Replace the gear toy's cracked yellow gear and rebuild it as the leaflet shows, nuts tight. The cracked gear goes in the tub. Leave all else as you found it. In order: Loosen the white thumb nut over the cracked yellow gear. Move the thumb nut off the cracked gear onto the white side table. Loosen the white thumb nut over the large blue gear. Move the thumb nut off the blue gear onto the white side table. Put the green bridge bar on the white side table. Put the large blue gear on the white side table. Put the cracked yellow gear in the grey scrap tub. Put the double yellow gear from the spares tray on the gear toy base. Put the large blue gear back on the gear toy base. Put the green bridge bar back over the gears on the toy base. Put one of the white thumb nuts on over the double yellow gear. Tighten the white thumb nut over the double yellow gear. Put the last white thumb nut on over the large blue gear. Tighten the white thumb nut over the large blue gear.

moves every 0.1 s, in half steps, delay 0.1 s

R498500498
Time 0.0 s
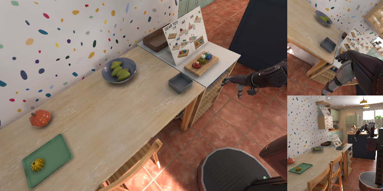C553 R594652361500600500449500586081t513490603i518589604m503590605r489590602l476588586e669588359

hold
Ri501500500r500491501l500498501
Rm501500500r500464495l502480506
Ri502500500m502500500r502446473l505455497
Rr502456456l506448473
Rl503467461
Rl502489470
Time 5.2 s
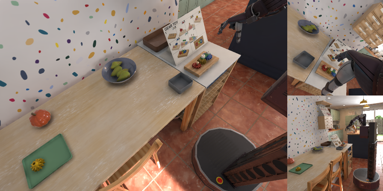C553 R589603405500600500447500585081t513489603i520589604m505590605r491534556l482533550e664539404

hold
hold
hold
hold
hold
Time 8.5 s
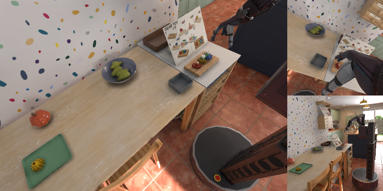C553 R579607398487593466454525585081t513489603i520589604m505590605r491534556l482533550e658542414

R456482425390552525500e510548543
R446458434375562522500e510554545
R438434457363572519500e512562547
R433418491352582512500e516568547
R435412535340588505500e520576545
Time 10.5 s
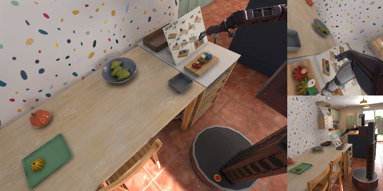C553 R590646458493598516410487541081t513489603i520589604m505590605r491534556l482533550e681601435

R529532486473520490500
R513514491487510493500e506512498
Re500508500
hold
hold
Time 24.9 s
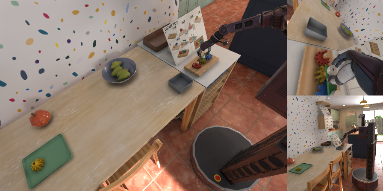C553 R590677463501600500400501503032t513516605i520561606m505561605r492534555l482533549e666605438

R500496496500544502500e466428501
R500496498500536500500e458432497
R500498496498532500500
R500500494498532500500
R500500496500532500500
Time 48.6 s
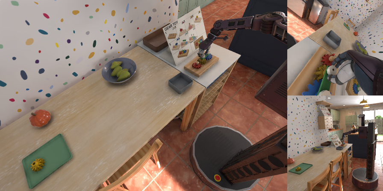C553 R590676463500600500410500456029t513519604i520561605m505561604r492536547l482535543e657612437

R502496496500586502500m501501501r500498505l500499503
R498498496500576502500r500499503l501499505
R498498494500562502500r500500502e484424501
R498496494500546502500r500501503l501499503
R500496498500534500500l500499502e460436497
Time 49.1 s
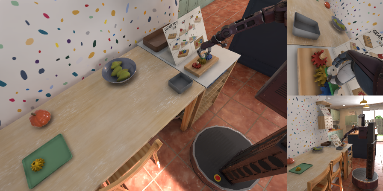C553 R590676463500600501402500522031t513518604i520561605m506562605r492534552l482533548e665598438

R502498498498530500500r500501503l500500501e472460496
R502500494498530500500r500500502l500500501
R500500496498530500500
R498498498500532500500
R500498500500534500500
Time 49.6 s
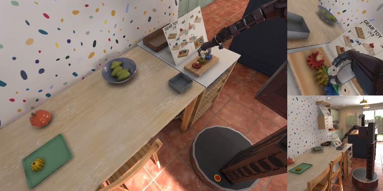C553 R591676462500600499412500547031t513518604i520561605m506562605r492534555l482533550e662591438

R500500498500558500500e520554502
R500500498500590500500
R500498500502612500500
R498498498502618500500e434520503
R496500496500618500500e404494500
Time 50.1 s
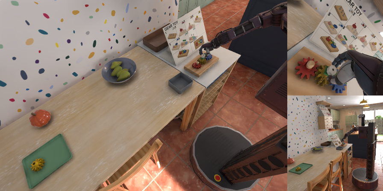C553 R591676463500600499461500592031t513518604i520561605m506562605r492534555l482533550e663602438

R498498498500618498500
R500498496500620498500
R502502494500616496500t499503500i500498500m500496500
R498496498502582498500t499505500i500496500m500495500e389442469
R496492498502540498500m500495500
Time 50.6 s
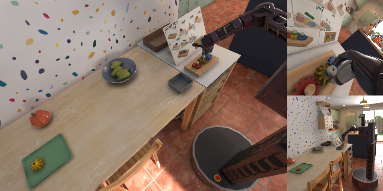C553 R591677462500600500557500582028t513519604i520560605m506560605r492534555l482533550e638599436

R500494500t500503500i500496500e477482490
R502498500500500500500t501505499i500499500m500497499e490488495
R500498500500464500500t501514496i499496499m499494497r500500498l500500498
R500498498500420500500t502520493i499493498m499491496l501500498
R502498498500390500500t502517494i499494498m500493497r500500498e592496527
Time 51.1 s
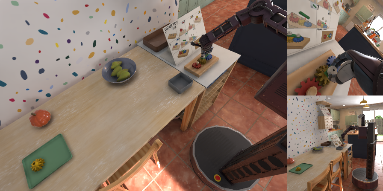C553 R590676462500600500551500586021t513522604i519556605m505555605r492534554l482533549e631592433

R500498498500380500500t501517495i500493498m500492498r500500498l501500498e623528530
R500498498500380500500t500515496r500500498e634548523
R500496498500382502500r500500498l500500498e623542510
R500496500502382502500t499513497i499494499m500494498r500500498l500500498
R500498498500386502500t499511497i499496499m500495498r500500498e570506496
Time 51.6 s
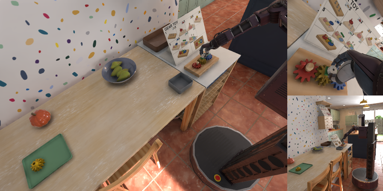C553 R591676462501600499455501589020t514523604i520556605m505555605r492534551l483533546e657597438

R500498498500406502500t498509498m500496499r500500498l500500498
R500498498500432502500t498507498i500497499r500500498
R500498498500448502500t498506498l500501499
R498498498500456500500m500496498r500501499l500501499e484476499
R498498500502458500500t499504499i500498500m500497499
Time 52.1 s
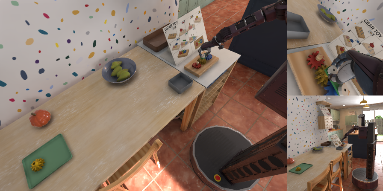C553 R591676462500600499409501541021t512523604i520557605m505556605r492534549l482533544e664594438

R498498500502456500500t500506499l500501500
R500498498500444502500t500509498i499497500m500497499r499501500
R500498498500432500500t499511497m500496498r499501499l500501500e528596494
R500498498500424500500i499496499l500501499
R500498498500410500500i500495499m500495499r500501499
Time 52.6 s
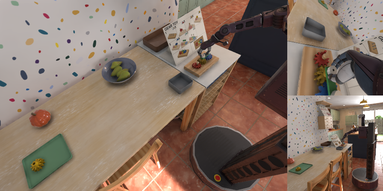C553 R590676463501600500400501495021t513523604i519556605m505555605r491536548l482535544e667605438

R500498498500398502500t499508498i500496499m500496499
R500498496498424502500t500503500i500498500m500498500
R500498496500464500500t500499500i499501500m500501499r500499500l500500501
Rt500497500i499503500m500503500
R502498496500496498500t500496500i500505500m500505500
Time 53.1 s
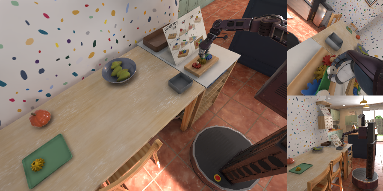C553 R590676463499600500419499442023t513521604i519557605m505556605r491536547l481535543e656615437

R500498498
Rt500498500i500502500r500500501
Rt500499500m500501500r500499503l501498502
Rt500499500m500501500l501498505
Rr500499505
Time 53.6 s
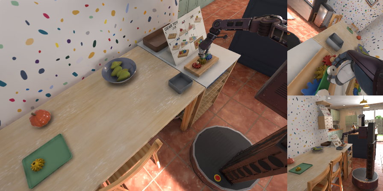C553 R590676463500600499419499441030t513518604i519561605m505561605r492534549l482534545e655615437

R500500496502522500500i501500500
R500500498502564500500r500500504
R502498498502592500500r500500502l500500501e576468502
R502496498500590502500r500500502
R500496496500580502500e530446504
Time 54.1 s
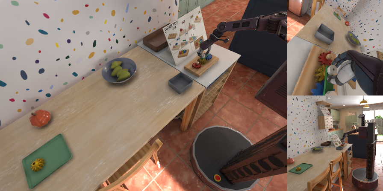C553 R591676463501600501402501481031t513517604i520561605m505561605r492534555l482533549e665612437

R498498498500572502500l500500501
R500498498500564502500
R500498494498558502500e502476502
R498498494498558500500
R498498496500564500500
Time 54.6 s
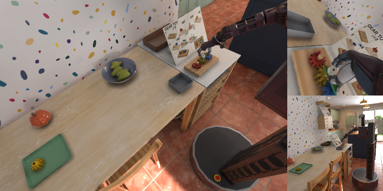C553 R591676462500600500407500538031t513517604i520561605m505561605r492534556l482533550e668600438

R498498500500580500500
R498498500502600500500e484550499
R498498500502612500500e458542501
R498498500502618500500e432514504
R498500498500620500500e402480504
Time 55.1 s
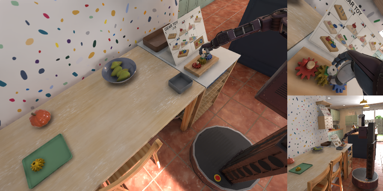C553 R591676462500600499463501593031t513517604i520561605m505561605r492534556l482533550e665609438

R498500496500620498500e381454498
R500498498500620498500e364430485
R500496500502614498500t500505500i500495500m500495500
R500494500502578498500e403450472
R500496498500536498500i500495500m500495500
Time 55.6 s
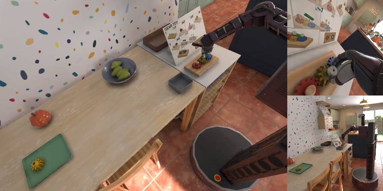C553 R590677463499600500557500582027t513519604i520559605m505559605r492534556l482533550e637598435

R500494498500510498500t500507498i499496499m500497499r500500499l501500499e477482490
R500496498500498498500t501515496i499493498m500493497r500500497l501500498
R500498498502460500500t501519494i499492497m500492496
R500496498502416500500t501517495i499493498m500493497l500500498
R502498498500390500500m500493498r500500498l500500498e586488523
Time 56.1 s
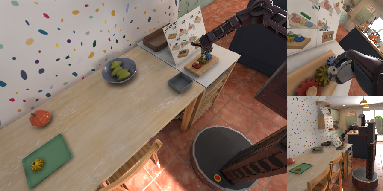C553 R590676463500600500550500587020t513523604i520554605m505556604r492534553l482533548e631593433

R500498498498382500500t501515496i499494499r500500498e617520527
R500498498498380500500t500514496i499495499m500494498r500500498l501500498e630542521
R500496498500380502500t500512497m500494498r500500498e625544510
R500496498502380502500t499510498i500496499m500496499r500500498l500500498e600526502
R502498498502382502500t499508498i500497499m500497499r500500498
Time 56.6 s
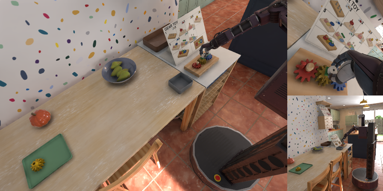C553 R590676462501600499452501588020t514523604i520555605m505556605r492534550l483533546e657597438

R500498498502410502500t499507498r500501498l500500498
R500498498500440502500t499505499i499498500m500497499l500501499
R500498498500458500500t499504499
R500498498500462500500t499505499r500501500e470460496
R500498500502464500500i500497499
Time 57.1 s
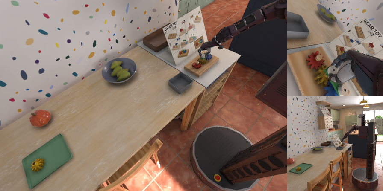C553 R590676462501600500409501542021t513523604i520556606m505557605r492534548l482534544e663592438

R498498502502466502500t500504499
R498498500500458500500i500498499m500498499r500500501l500500501
R502498500500444500500t498506499i500499500
R502498500500432500500t498507498
R500498498500420500500t498509498i500496499m500497499r499501500e482560499
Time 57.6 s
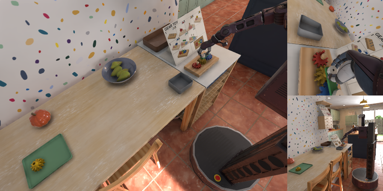C553 R590676463500600501400500504022t514522604i520556605m505556605r492535549l482534545e666600438

R500498498498404500500r499501499l500500499
R498498498498402502500t498505499i499497499r500500499
R500498498498436502500t500501500i499500500m500499500r501499500l501500500
R500498496500474500500t500498500i500502500m500502500l500500501
Rt500497500i500504500m500504500
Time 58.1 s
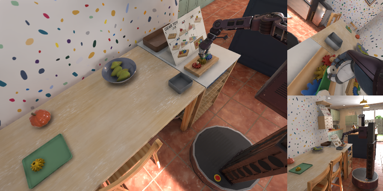C553 R590676463499600500418499442022t515522605i520557605m505556605r492535549l482534544e656612437

R500498498500512498500t499496500i500505500m500505500
R500498500500554498500m500503500e548478502
R502498498500590498500r500500502l500500501
R504498496500594500500t499499500r500498503
R500498496500582502500t499499500r499499505l501498503
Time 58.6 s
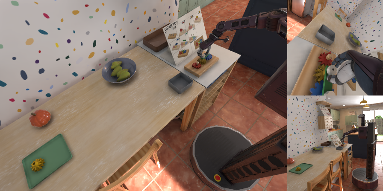C553 R591676463501600500402501478031t514518605i520562605m505561605r492534550l481534545e662609438

R496498496500574502500r499500504l501499504
R498498496500558502500m500501500r500500502l500500501e478424502
R500496496500542502500r500500501l500500501
R502496496500534500500r500500501l500500501e462442497
R502500494498530500500
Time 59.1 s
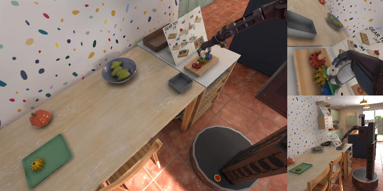C553 R590676463500600500405500530032t513517605i520562605m505562605r492533554l482533548e662593438

R500500496498530500500
R500498498500532500500l500500501
R500498500502532500500
R500500498500546500500
R498500498500578500500
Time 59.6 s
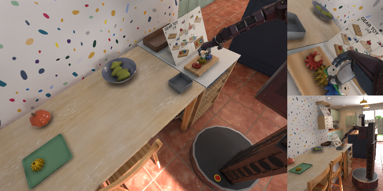C553 R591676463500600500416500554032t513517605i520562605m505562605r492534555l482533550e664594438

R498498498500606500500
R498496498502618500500e444526505
R498498498502620500500e416508501
R498500498502620498500e397488496
R498500496500620498500
